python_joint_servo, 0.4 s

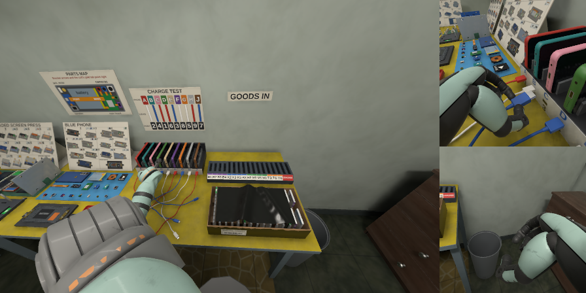R joints -6 63 6 128 88 -64 60, 380 -284 1015, 2 57 -82, 100 -3 0, 14, tips 14 21 91, 14 58 92, 6 37 62. L joints -12 22 44 96 6 -76 130, 201 723 866, 49 43 -76, 64 -77 -2, 5, tips 16 -26 91, 15 -50 92, 5 -38 52. Torso joints 319. Base. Head 43 35. Camera 83 61 1462, 56 56 -61, 69 -73 -4
right.servo_j([-0.108, 1.091, 0.102, 2.238, 1.537, -1.111, 1.047])
right.gripper.move(0.014)
right.move_thumb(0.014, 0.021, 0.091)
right.move_index(0.014, 0.058, 0.092)
right.move_middle(0.006, 0.037, 0.062)
left.servo_j([-0.215, 0.377, 0.770, 1.673, 0.110, -1.333, 2.271])
left.gripper.move(0.005)
left.move_thumb(0.016, -0.026, 0.091)
left.move_index(0.015, -0.050, 0.092)
left.move_middle(0.005, -0.038, 0.052)
torso.move(0.319)
base.move(0.000, 0.000, 0.000)
head.move(0.758, 0.618)

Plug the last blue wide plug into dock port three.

right.servo_j([-0.107, 1.091, 0.101, 2.238, 1.536, -1.111, 1.048])
left.servo_j([-0.244, 0.470, 0.698, 1.474, 0.124, -1.110, 2.213])
left.gripper.move(0.000)
left.move_thumb(0.018, -0.045, 0.081)
left.move_index(0.019, -0.033, 0.080)
